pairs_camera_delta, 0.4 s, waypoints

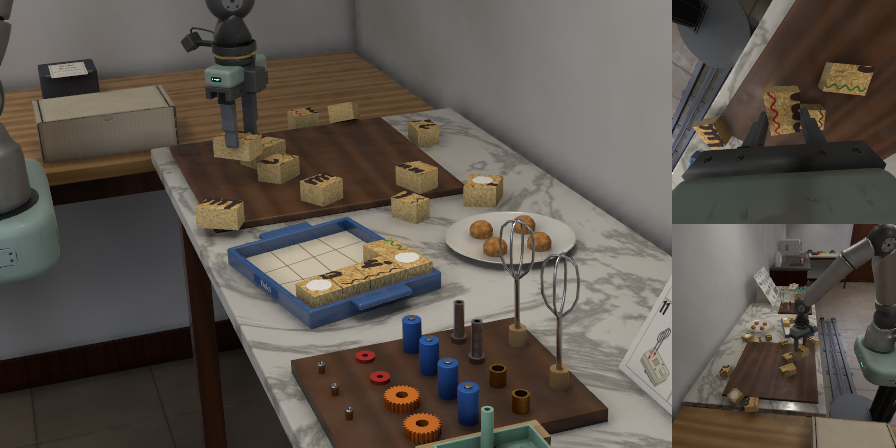R -152 -143 1770, 4 92 39, 47 -36 80, 45. Base. Camera 1441, -5 -92 -38

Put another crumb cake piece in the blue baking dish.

position x=+36 y=+52 z=-129 rotation rx=+0.2 ry=+11.6 rz=+4.9 grip=-2 | base forward=+0 left=+0 turn_left=+0.0
